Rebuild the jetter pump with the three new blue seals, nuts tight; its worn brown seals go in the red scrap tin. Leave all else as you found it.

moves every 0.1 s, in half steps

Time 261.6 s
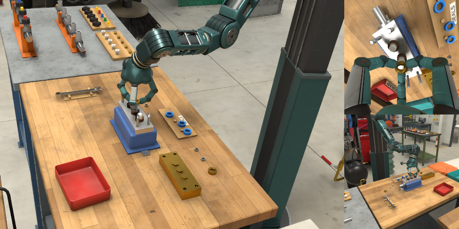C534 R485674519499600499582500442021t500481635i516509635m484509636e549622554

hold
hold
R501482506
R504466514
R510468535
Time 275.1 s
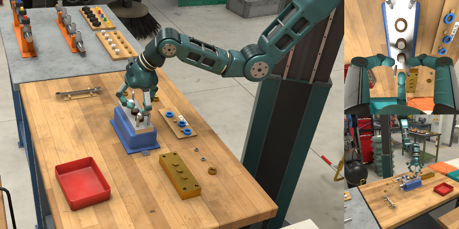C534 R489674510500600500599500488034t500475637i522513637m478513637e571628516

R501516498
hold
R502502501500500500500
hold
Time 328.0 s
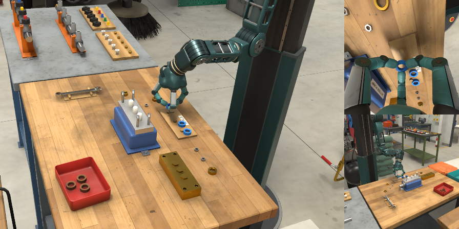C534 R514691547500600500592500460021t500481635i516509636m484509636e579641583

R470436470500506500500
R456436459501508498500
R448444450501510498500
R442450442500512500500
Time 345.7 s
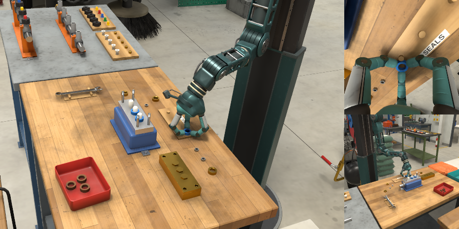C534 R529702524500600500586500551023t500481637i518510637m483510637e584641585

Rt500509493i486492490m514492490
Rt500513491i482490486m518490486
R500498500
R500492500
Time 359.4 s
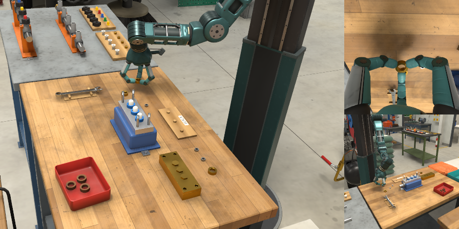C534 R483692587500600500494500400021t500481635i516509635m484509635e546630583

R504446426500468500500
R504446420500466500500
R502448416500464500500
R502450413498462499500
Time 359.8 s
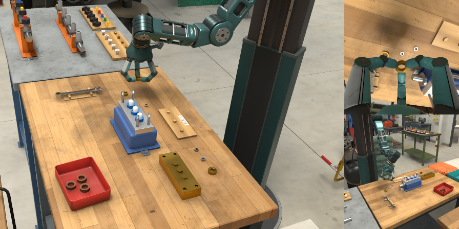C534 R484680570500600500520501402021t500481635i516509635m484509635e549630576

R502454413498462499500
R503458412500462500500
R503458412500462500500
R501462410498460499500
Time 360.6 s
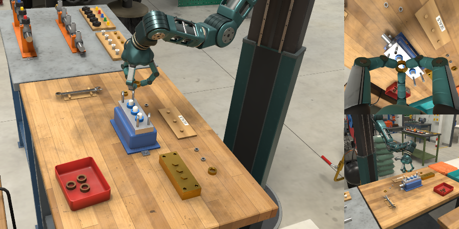C534 R485665530500600501572500430021t500481635i516509635m484509635e547622558

R502522434498472499500i492494494m507495495
R500538456500482500500i492494494m507495495
R501542477499490502500i492494495m507495495
R499538494i492494495m507495495
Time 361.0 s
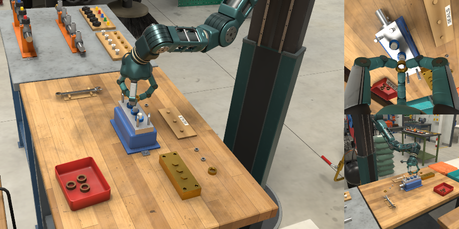C534 R485672519500600500582500443021t500481635i516509635m484509635e548620554

R502524501i492494494m507495495
Ri492494494m507495495
R500500500i493494494m507495495
Ri493494494m507495495
Ri493494494m507495495
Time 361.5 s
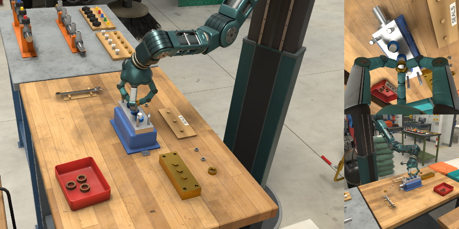C534 R485675519500600500582500443021t500481635i516509635m484509635e548621554

R500502500i493494495m507495495
R500506500i493494495m507495495
R500510500i493494495m507494495
R500514500i493494495m507494495
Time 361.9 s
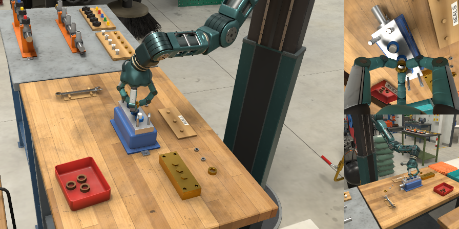C534 R485677519500600500582500443021t500481635i516509635m484509635e548621554

R500518500i493494495m507494495
R502520501i493494495m507494495
R500516500i493494495m507494495
R500512500i493494495m507494495
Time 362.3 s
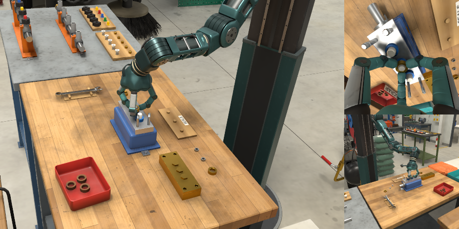C534 R485681519500600500582500443021t500481635i516509635m484509635e548621554

Ri493493495m507494495
Ri493493495m507494495
Ri493493495m507494495
Ri493493495m507494495
Rt500503498i494495496m505496496
Rt500501500i498498499m502498499
Rt500499500i501500500m499500500
Rt500499500
Rt500498500i502501500m498501500
Rt500497500i502501500m498501500
Rt500495500i504503500m496503500
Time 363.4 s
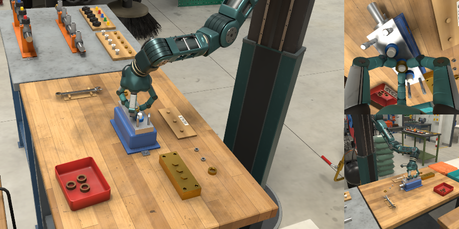C534 R485681519500600500582500443026t500478636i518511636m482511636e548621554

hold
Rt500497501i503502501m497502501
hold
R500496500
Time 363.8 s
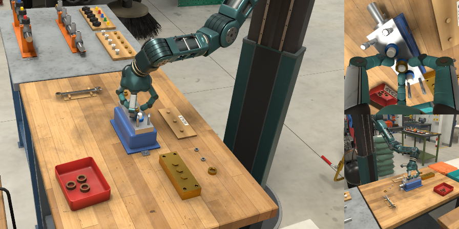C534 R485681519500600500582500443035t500474636i522513636m478513636e548621554

R500480500
R501464498
R511456493500498500500
R526456485500494500500
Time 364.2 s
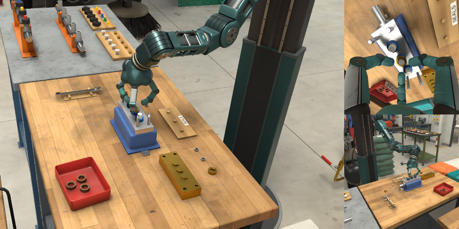C534 R486674519500600500582500443035t500474637i522513636m478513636e549621554

R548466470501488498500
R568480455501484498500
R581494445500482500500
R585506443500480500500
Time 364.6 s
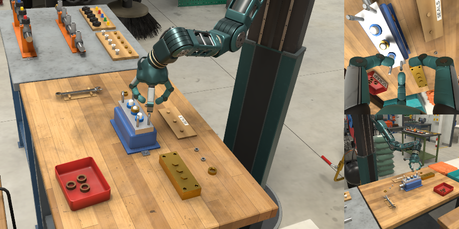C534 R500669510500600500588500452035t500474637i522513636m478513636e556624552

R587514445500480500500
R584518445500480500500
R584524445500480497500
R583528447500480497500
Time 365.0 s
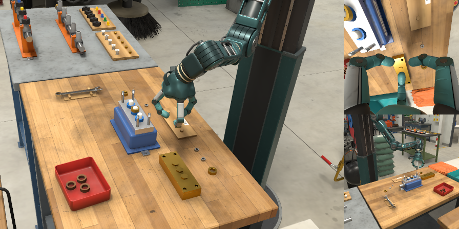C534 R519673497500600500594500467035t500474637i522513636m478513636e566626549

R582534448500482500500
R579538448500482500500
R576546449498482499500
R572552453498484499500
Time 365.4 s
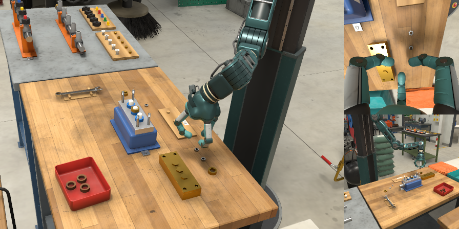C534 R536682486500600501598500480035t500474637i522513636m478513636e574626545

R561560460498486499500
R548564467498488499500
R529558480
R515544491499496502500
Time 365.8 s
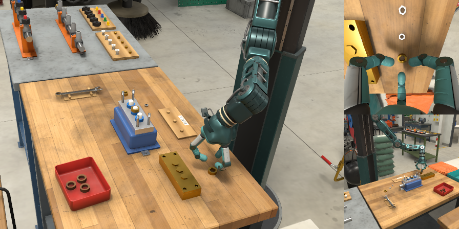C534 R547695479500600500599500488035t500474637i522513636m478513636e578623540

R505524497
R500508500498500499500
hold
hold
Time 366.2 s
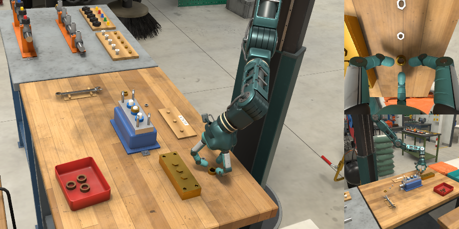C534 R548698479500600500599500489035t500474637i522513636m478513636e578622539

hold
hold
R498504499
R498512499
R498518499
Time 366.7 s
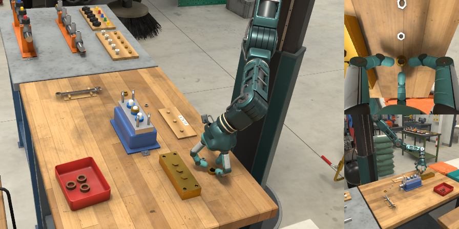C534 R547700478500600500599500489035t500474637i522513636m478513636e578622538

R499524502
R497522500
R498514499
R500506500
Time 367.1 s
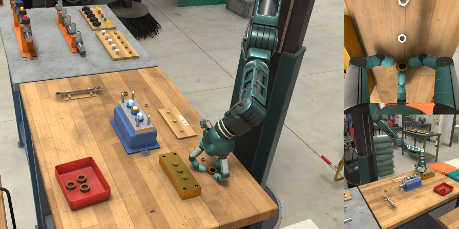C534 R547704479500600500599500489035t500474637i522513636m478513636e577619536

hold
hold
Rt500507500i496498500m504498500
hold
Ri496497500m504498500
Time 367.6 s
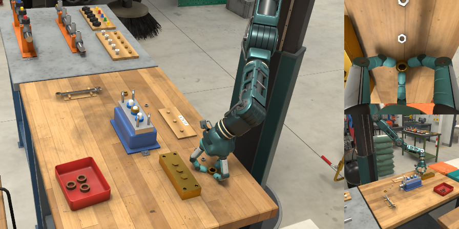C534 R547704479500600500599500489028t500479637i520512637m480511636e577619536

Rt500503500i496497500m504497500
Rt500503500i496497500m504498500
Rt500498500i501500500m504497500
R500502500t500501498i497498497m503498497
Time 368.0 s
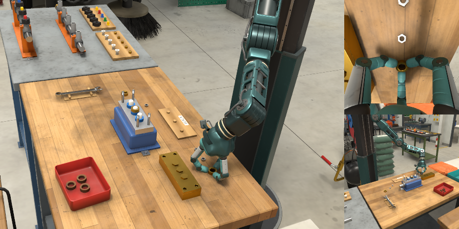C534 R547704479500600500599500489023t500481637i518510637m483510637e577619536

Rt500504496i493496495m506496495
Rt500506496i491495494m506496495
Rt500504498i494496497m504497497
R500496500i494496497
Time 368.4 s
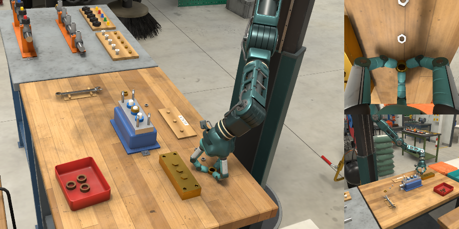C534 R547704479500600500599500489021t500481635i517510636m485509635e577619536

R500492500
R500488500i494496496
R500484500i493495496m505497497
R500480500t500504498i493495496
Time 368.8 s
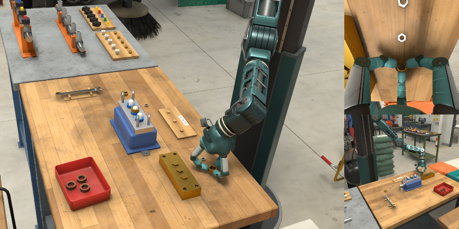C534 R547702479500600500599500489021t500481636i517510636m485509635e577621537

R500478500i493495496
R500482500t500505497i493495495
Ri493495495m505496497
Ri493494495
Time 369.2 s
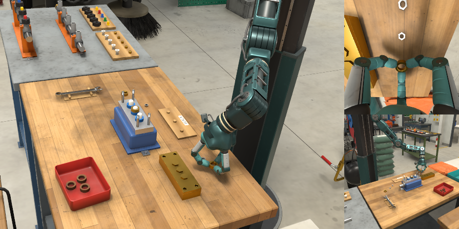C534 R547698479500600500599500489021t500481636i517510636m484509635e578622539

Ri493494495m506496497
R498498499i493494495
R496488502i492494495m506496496
R491472505t500506497i492494495m506496496
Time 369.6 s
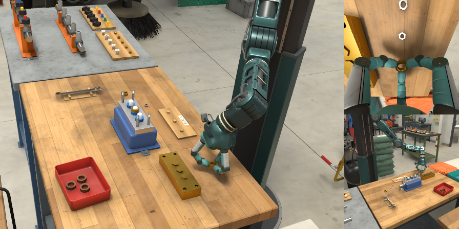C534 R547697479500600500599500489021t500481636i517510636m485509636e578622539

R477458515i492493494m506495496
R457446524i492493494m506495496
R441442534i492493494m506495496
R430444538i492493494m506495496
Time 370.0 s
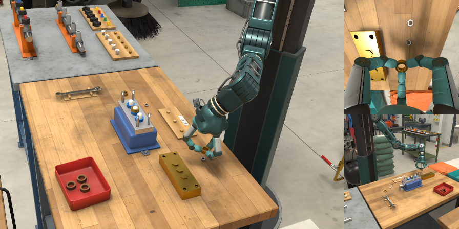C534 R538686483500600500599500489021t500481636i517510636m485509636e575626545

R424448541i492493494m506495496
R423454543i492493494m506495496
R420458543i492493494m506495496
R419460542i492493494m506495496
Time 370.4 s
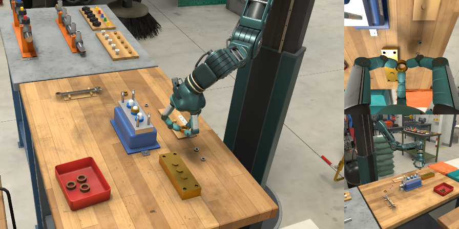C534 R521676493501600500599499489021t500481636i517510636m485509636e568627549

R418464543i492493494m506495496
R416468545i492492494m506495496
R415474547i492492494m506495496
R416482545i492492494m506495496
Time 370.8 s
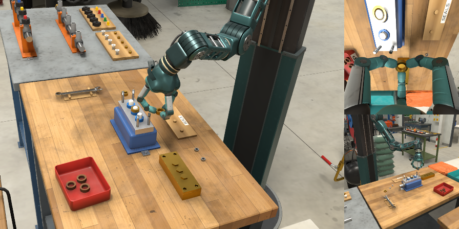C534 R503669503501600500599499489021t500481636i517510636m485509636e559625552

R427496541i492492494m506495496
R443512531i492492494m506495496
R463526519i492492494m506495496
R484534507i492492494m506495496
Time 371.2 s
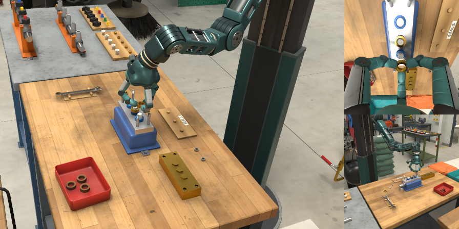C534 R490671510501600500599499489021t500481636i517510636m485509636e553624554

R499528502i492492494m506495496
R503514500i492492494m506495496
Ri492492493m506495496
Ri492492493m506495496
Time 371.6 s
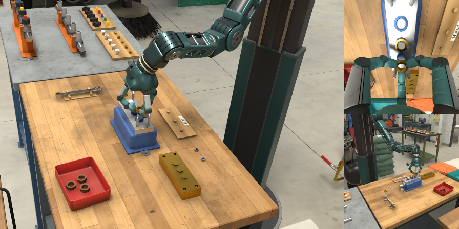C534 R490675510500600500599500489021t500481636i517510636m485509636e553624555

Ri492492493m505495496
R500500500t500506496i492492494m505495496
R500504500i492492494m505495496
R500508500i492492493m505495496
R500512500i492492493m505495496
